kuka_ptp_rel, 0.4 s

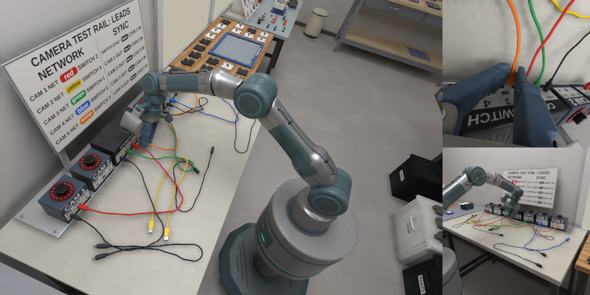R joints 30 51 64 24 68 -17, 676 -264 49, 16 35 -92, 35 85 38, 13. Torso joints 56. Base. Camera 536 419 842, -16 -65 -74, -98 5 17

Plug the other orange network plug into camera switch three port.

PTP_REL {A1 -0.07, A2 1.96, A3 -3.93, A4 -0.83, A5 2.25, A6 0.75}
GRIP(0.0)
